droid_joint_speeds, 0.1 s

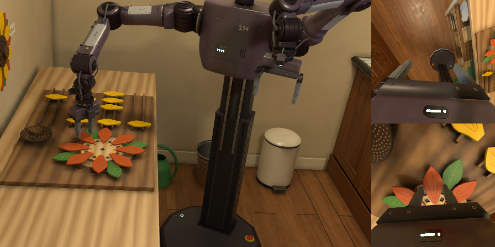R joints 75 74 -99 87 -66 -3 32, 429 -462 68, 0 0 -100, -94 33 0, 49. L joints -26 144 43 106 -77 45 143, 454 234 422, 0 0 -100, 0 -100 0, 110. Torso joints 859. Base. Camera 1788 412 980, -84 -29 -46, -37 92 10

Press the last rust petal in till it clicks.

[0.02, -0.08, 0.07, 0.13, -0.09, -0.06, 0.20, 0.91, -0.01, 0.01, 0.00, -0.01, 0.00, 0.00, 0.00, 0.00, 0.000, 0.000, 0.000, 0.00]
